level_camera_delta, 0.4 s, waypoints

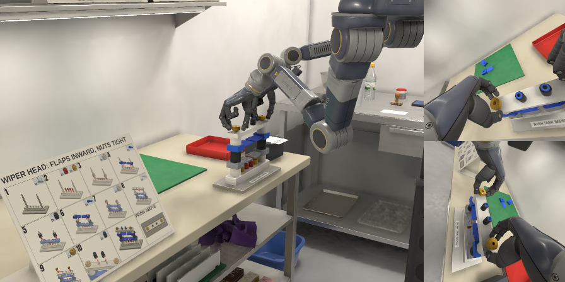R 180 419 1767, 0 100 1, -94 0 -33, 30, tips 15 24 124, 24 70 125, 6 70 125, -10 42 57, -22 41 51. L 81 417 1617, 0 100 0, 95 0 -32, 32, tips 14 -23 124, 25 -70 126, 5 -70 126, -10 -42 57, -22 -41 51. Base. Camera 1509, 0 28 96, 100 0 0

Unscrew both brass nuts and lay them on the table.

R500500499500560500502t500499500i500501500m501501500r500497507l501497506 L499501499500560501501t501500500i499500500m501500500r500502505l501502507 B500500500
